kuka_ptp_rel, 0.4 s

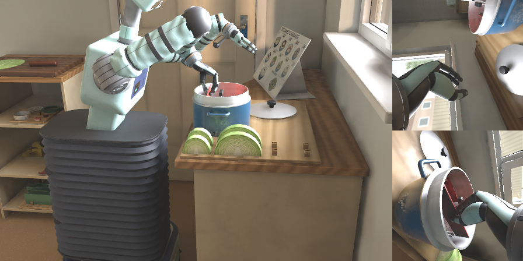R joints 135 29 -89 123 127 -123 152, 390 4 143, 3 -38 -93, 100 6 0, 0, tips 12 34 105, 17 45 105, 4 45 105. L joints 37 73 11 126 99 -65 -21, 540 260 244, 77 0 -64, -22 94 -25, 20, tips 13 -23 104, 17 -56 106, 3 -56 106. Torso joints 131. Base. Camera 578 -1464 589, -15 92 -37, 99 15 -3

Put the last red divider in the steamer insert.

R: PTP_REL {A1 -0.70, A2 -0.59, A3 -0.91, A4 -0.08, A5 -0.80, A6 0.62, A7 0.92}
R: GRIP(0.1)
